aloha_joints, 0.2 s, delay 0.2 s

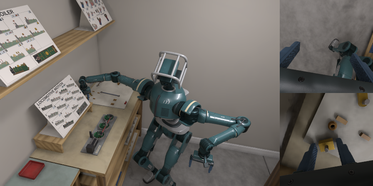R joints 68 88 -77 48 -85 83 -114, 295 -745 29, 0 0 -100, -96 28 0, 42. L joints 90 122 -100 141 -98 84 -135, 189 420 33, 0 0 -100, 42 -91 0, 110. Torso joints 355. Base. Camera 1050 703 1107, -61 -59 -54, -71 71 2
[1.575, 2.131, -1.749, 2.468, -1.709, 1.463, -2.362, 1.00, 1.184, 1.535, -1.342, 0.845, -1.478, 1.444, -1.985, 0.38, 0.355, 0.000, 0.000, 0.000]

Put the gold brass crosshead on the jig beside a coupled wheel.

[1.575, 2.131, -1.749, 2.468, -1.709, 1.463, -2.361, 1.00, 1.183, 1.535, -1.342, 0.845, -1.478, 1.444, -1.985, 0.14, 0.355, 0.000, 0.000, 0.000]
